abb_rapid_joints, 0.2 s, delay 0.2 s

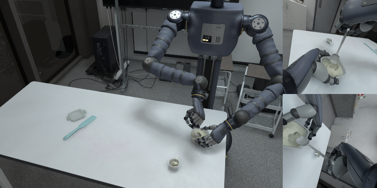R joints 58 18 -79 93 8 -76 9, 621 -45 149, 52 -56 -65, 66 74 -12, 0, tips 18 36 107, 19 54 108, 6 43 69, -10 41 61, -21 40 55. L joints 34 32 -62 78 96 -19 12, 552 22 35, -12 -81 -57, -99 15 0, 81, tips 16 2 125, 21 -96 126, 4 -92 125, -12 -90 121, -27 -89 109. Torso joints 714. Camera 1486 27 964, -76 -27 -59, -30 95 -4
T_ROB_R: MoveAbsJ [58.0,17.8,-78.5,92.7,7.6,-76.1,8.5], vmax, fine, tool0;
T_ROB_R: g_MoveTo 0.0;
T_ROB_R: Set_thumb [18.1,35.5,106.8];
T_ROB_R: Set_index [19.0,53.6,108.0];
T_ROB_R: Set_middle [5.9,43.4,69.1];
T_ROB_R: Set_ring [-9.6,41.1,61.0];
T_ROB_R: Set_little [-21.4,40.1,55.3];
T_ROB_L: MoveAbsJ [34.1,31.8,-62.1,77.9,96.0,-18.7,11.9], vmax, fine, tool0;
T_ROB_L: g_MoveTo 81.1;
T_ROB_L: Set_thumb [15.7,2.4,124.9];
T_ROB_L: Set_index [21.1,-95.7,125.7];
T_ROB_L: Set_middle [4.1,-91.7,125.5];
T_ROB_L: Set_ring [-12.4,-89.9,121.5];
T_ROB_L: Set_little [-27.1,-89.0,109.3];
Set_torso [714.4];

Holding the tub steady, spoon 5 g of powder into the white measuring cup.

T_ROB_R: MoveAbsJ [56.4,16.0,-81.6,91.5,1.2,-77.3,10.3], vmax, fine, tool0;
T_ROB_R: g_MoveTo 0.3;
T_ROB_R: Set_thumb [18.3,39.5,104.8];
T_ROB_R: Set_index [20.2,49.2,105.4];
T_ROB_R: Set_middle [5.8,43.5,69.4];
T_ROB_R: Set_little [-20.6,40.2,54.6];
T_ROB_L: MoveAbsJ [34.2,31.8,-62.1,77.8,96.0,-18.7,12.0], vmax, fine, tool0;
T_ROB_L: g_MoveTo 66.5;
T_ROB_L: Set_thumb [15.6,-7.9,126.1];
T_ROB_L: Set_index [20.9,-90.5,126.4];
T_ROB_L: Set_middle [4.1,-88.7,125.3];
T_ROB_L: Set_ring [-12.4,-88.2,121.5];
T_ROB_L: Set_little [-27.5,-90.6,108.9];
